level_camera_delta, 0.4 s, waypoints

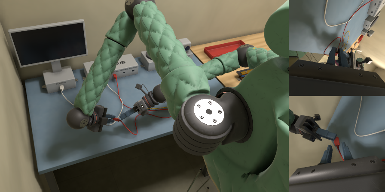R -51 928 839, -83 47 -30, 7 62 78, 31. L -105 935 828, 58 59 55, 23 -77 59, 11. Base. Camera 1042, 3 69 73, 100 -5 0

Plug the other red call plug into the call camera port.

R476515491501497500500 L500500500500500500489
